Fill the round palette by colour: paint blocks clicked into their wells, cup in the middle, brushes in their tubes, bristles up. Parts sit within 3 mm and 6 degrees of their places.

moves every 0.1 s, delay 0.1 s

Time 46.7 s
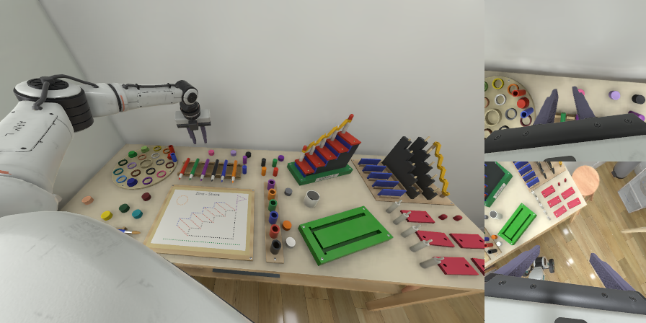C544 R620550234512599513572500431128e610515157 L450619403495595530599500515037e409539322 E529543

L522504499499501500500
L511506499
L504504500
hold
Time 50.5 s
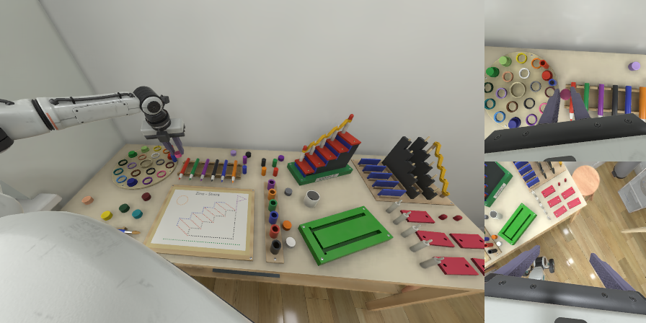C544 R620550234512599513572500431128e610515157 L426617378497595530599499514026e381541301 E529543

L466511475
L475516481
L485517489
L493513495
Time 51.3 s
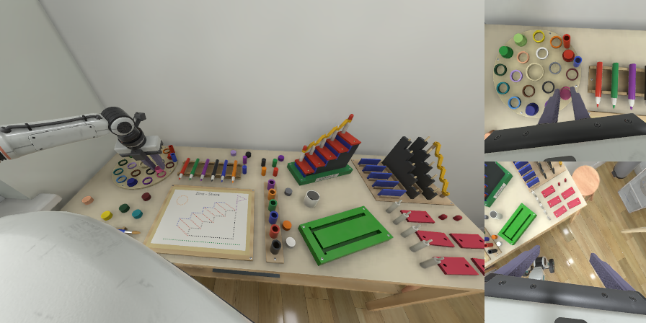C544 R620550234512599513572500431128e610515157 L410625366496596529599500514026e371545285 E529543

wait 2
L500507501
L500513501
L500515500
L500513500
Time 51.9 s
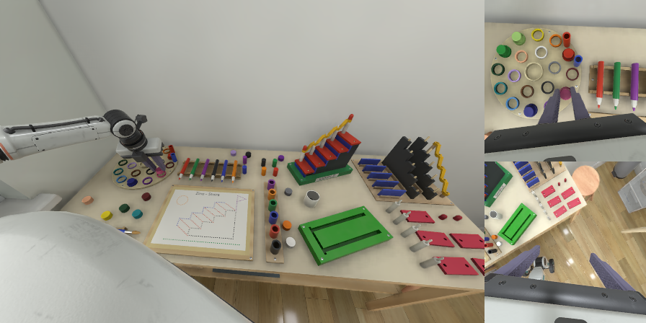C544 R620550234512599513572500431128e610515157 L409628366496596529599500514026e372545286 E529543

L500514500
L500516499
L500517499
L500516499
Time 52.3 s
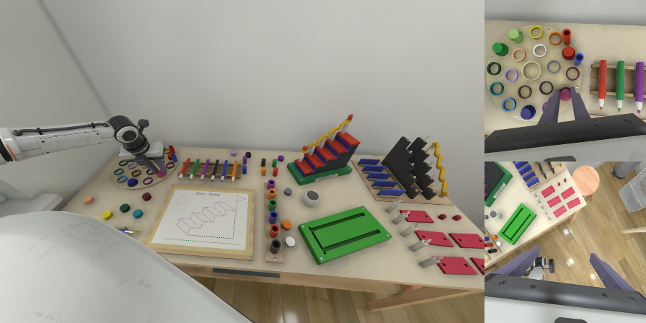C544 R620551234512598513572501431128e609515158 L409631368496595530599500514026e372545288 E529543

L500508499
L499501500
L500499500499500500500
L500499500
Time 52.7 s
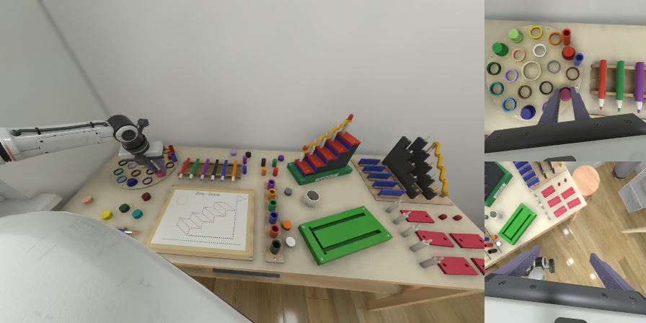C544 R620550234512598513572500431128e610515157 L409631366496596529599500514026e372545287 E529543

hold
hold
L500501500
L500502500
L500502500
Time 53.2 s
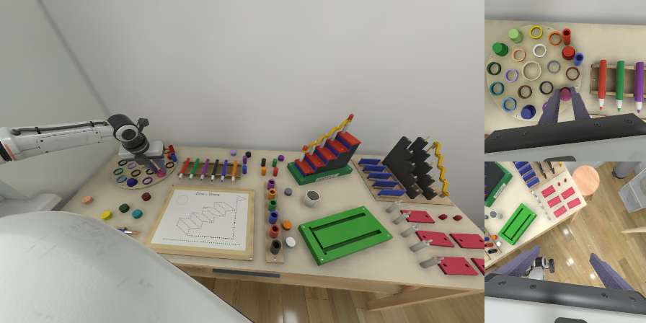C544 R620550234512599513572500431128e610515157 L410631366496596529599500514026e372545287 E529543

hold
hold
L500502500500500500511
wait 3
L500497500
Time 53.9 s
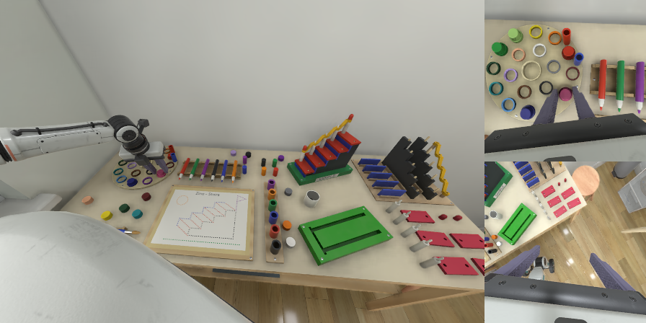C544 R620550234512599513572500431128e610515157 L410631366496596529599500514037e372545287 E529543

L500492500
L499490501
L499491503
L500495504
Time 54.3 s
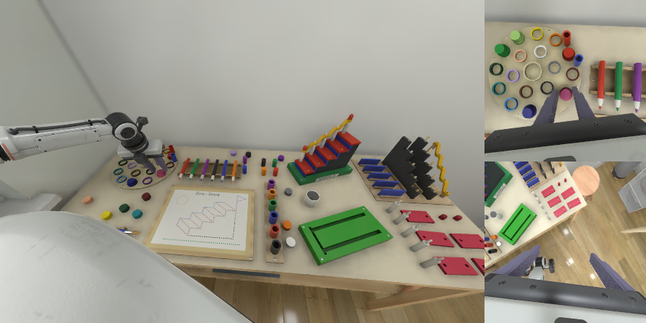C544 R620550234512599513572500431128e610515157 L409629367496596529599500514037e372545286 E529543

hold
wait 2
L500500500500500500463
hold
hold
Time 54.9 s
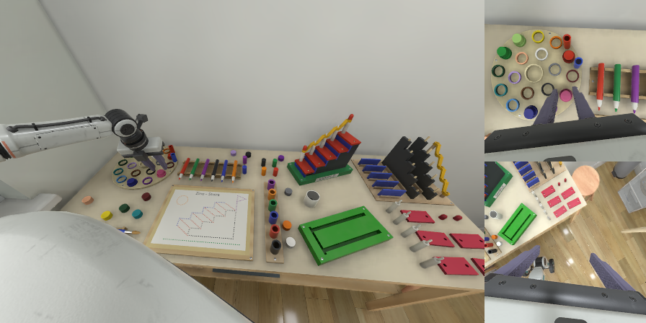C544 R620550234512599513572500431128e610515157 L409627368496596529599500514037e372545287 E529543

hold
hold
hold
hold
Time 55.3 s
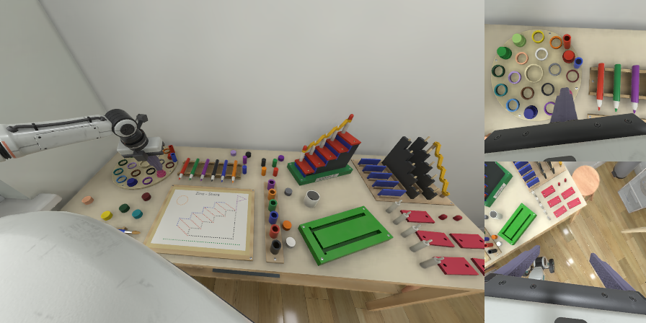C544 R620550234512599513572500431128e610515157 L409627368496596529599500514000e372545287 E529543

hold
L500502500
L500507500
L499511500
L499514499
L499518499
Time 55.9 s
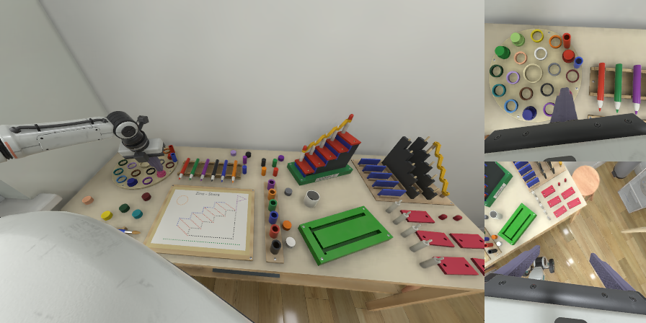C544 R620550234512598513572500431128e610515157 L409629368496595530599500514000e372545288 E529543

L499523499
L499526498
hold
L500519499
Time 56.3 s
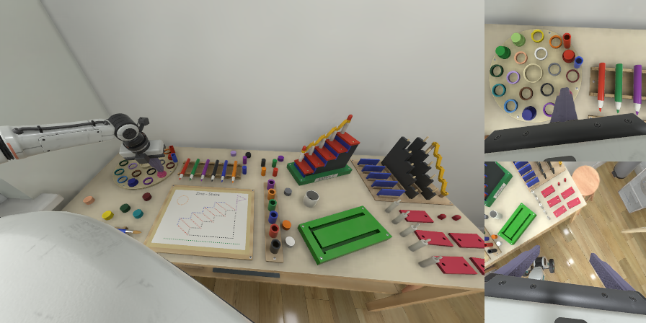C544 R620551234512598513572501431128e609515158 L409630369495595531599500514000e372545289 E529543

L500508500
L499502499
hold
hold
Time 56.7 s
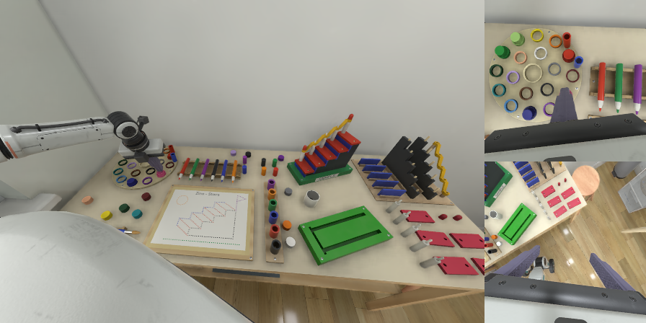C544 R620550234512599513572500431128e610515157 L409629368496596529599500514000e373545287 E529543

hold
hold
L500494500500500500538
L501486501
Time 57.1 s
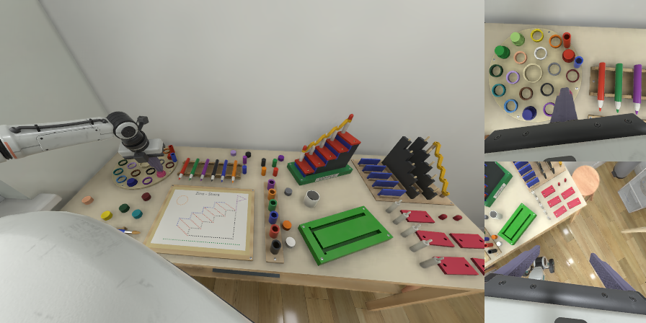C544 R620550234512599513572500431128e610515157 L409629368496596529599500514000e373545287 E529543

L510478505
L521477509
L534484515
L543493519
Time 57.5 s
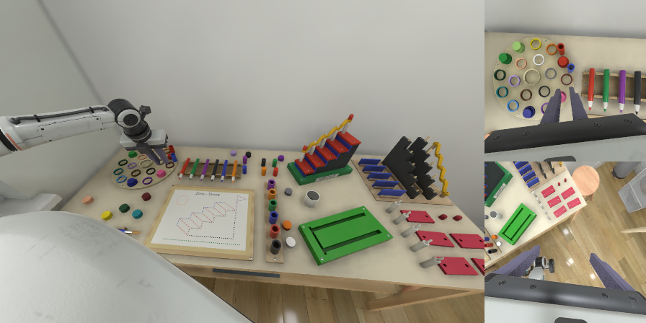C544 R620550234512598513572500431128e610515157 L416620371496595530599500514032e374544290 E529543

L547498521
L547500521
L547501521
L547500521e537493531
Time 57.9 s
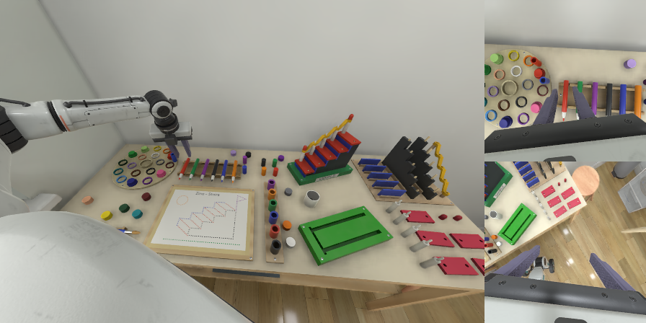C544 R620550234512598513572500431128e610515157 L437619380496596529599500514038e386542305 E529543

L547500521
L546499521
L546500520
L547500521
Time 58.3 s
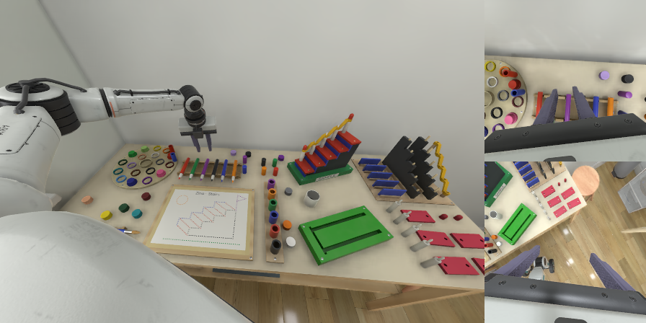C544 R620550234512598513572500431128e610514157 L457619389496596529599500514038e403540319 E529543

L547500521
L546500520
L539501518
L531501514
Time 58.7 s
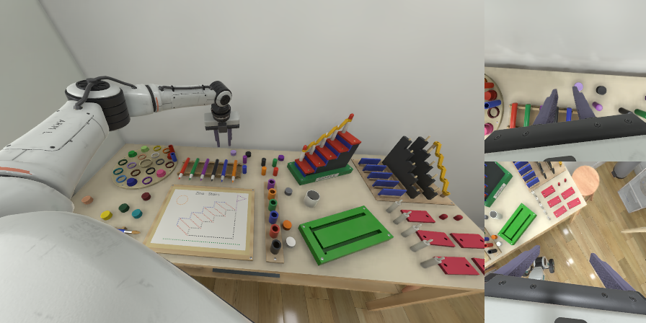C544 R620550234512598513572500431128e609515157 L478619398496596529599500514038e425541327 E529543

L520503509
L510505505
hold
L501501501
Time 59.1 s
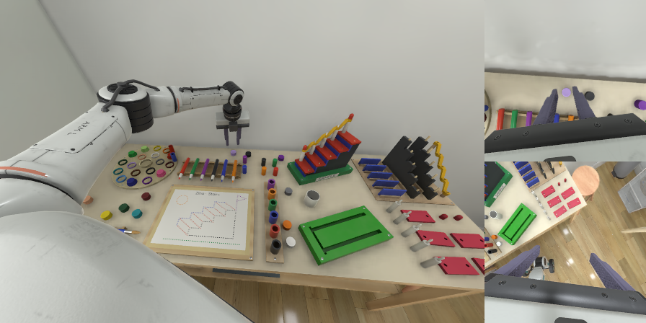C544 R620550234512598513572500431128e610515157 L486620401496596529599500514038e436543329 E529543

hold
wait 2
L499500500
hold
hold
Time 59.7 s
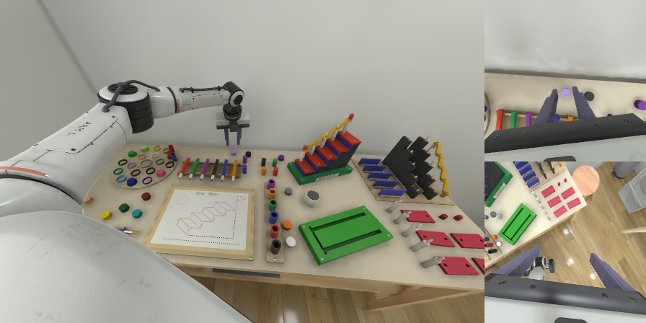C544 R620550234512599513572500431128e610515157 L486620402496596529599500514038e437544329 E529543

L500509500e502499500
L500518500e505505501
L500523500
L499524500
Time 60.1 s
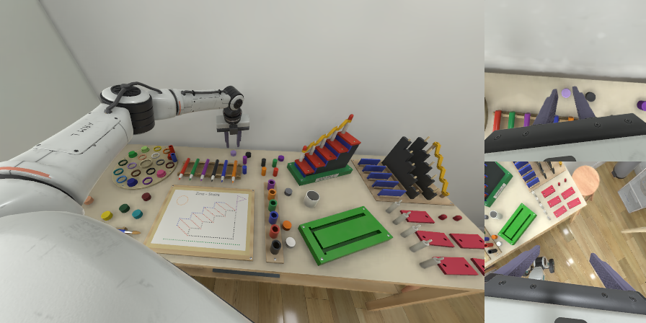C544 R620550234512598513572500431128e610515157 L486625402496596529599500514038e437545329 E529543

L500519499
L500512500
L500505500
hold
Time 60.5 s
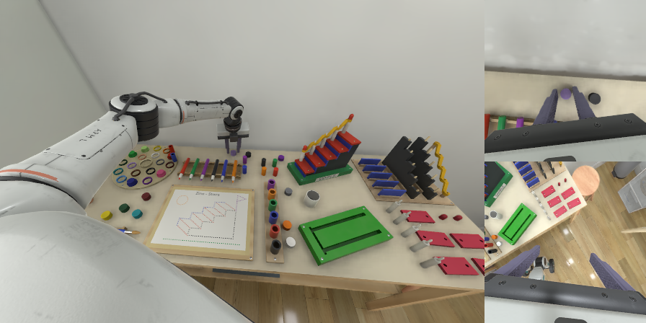C544 R620550234512598513572500431128e610515157 L485633401496596529599500514038e438549329 E529543

hold
L500500500
hold
hold
L500500500499500500462
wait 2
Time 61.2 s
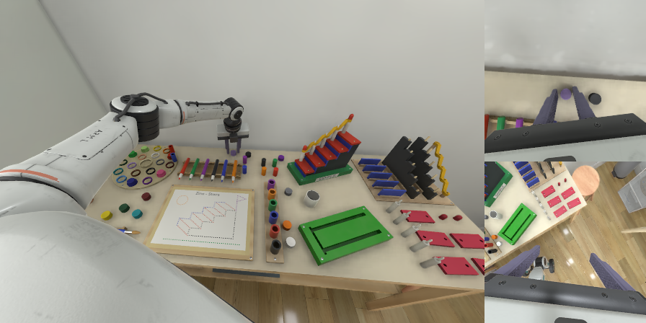C544 R620550234512599513572500431128e610515157 L485633401496596529599500514038e439549329 E529543

hold
hold
hold
L500496500
L500488500
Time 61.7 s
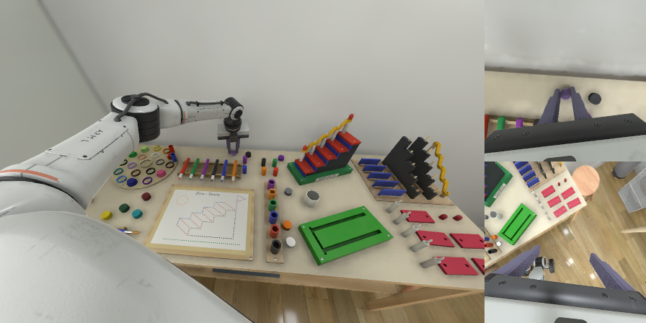C544 R620550234512599513572500431128e610515157 L485633401496596528599500514025e439549329 E529543

L496478500
L490469498
L477469495
L462476492e459484493
